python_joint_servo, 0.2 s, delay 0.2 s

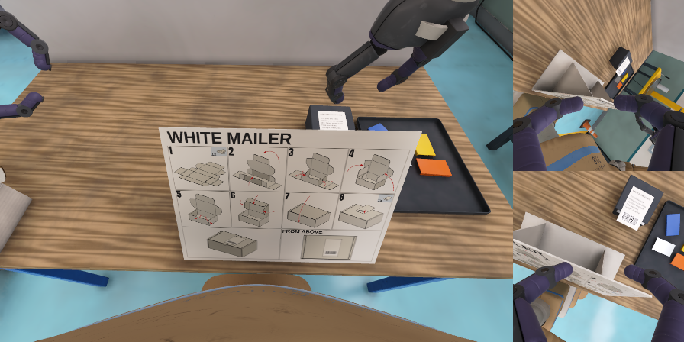R joints 144 23 -105 115 -70 32 -105, 364 -150 320, 24 9 -97, 34 -94 0, 59, tips 0 -38 137, 0 38 138. L joints 133 78 -100 115 -67 40 -77, 367 294 331, 27 -67 -69, 62 -43 66, 32, tips 0 25 130, 0 -24 130. Torso joints 481. Base. Head 0 57. Camera 92 -1 536, 54 0 -84, 0 -100 0
right.servo_j([2.515, 0.409, -1.829, 2.006, -1.221, 0.557, -1.836])
right.gripper.move(0.059)
right.move_thumb(0.000, -0.038, 0.137)
right.move_index(0.000, 0.038, 0.138)
left.servo_j([2.327, 1.366, -1.750, 2.000, -1.164, 0.691, -1.343])
left.gripper.move(0.032)
left.move_thumb(0.000, 0.025, 0.130)
left.move_index(0.000, -0.024, 0.130)
torso.move(0.481)
base.move(0.000, 0.000, 0.000)
head.move(0.001, 1.002)

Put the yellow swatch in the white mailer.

right.servo_j([2.514, 0.405, -1.831, 2.001, -1.221, 0.558, -1.837])
right.move_index(0.000, 0.038, 0.139)
left.servo_j([2.326, 1.367, -1.751, 1.997, -1.163, 0.691, -1.346])
base.move(-0.015, -0.072, -0.092)
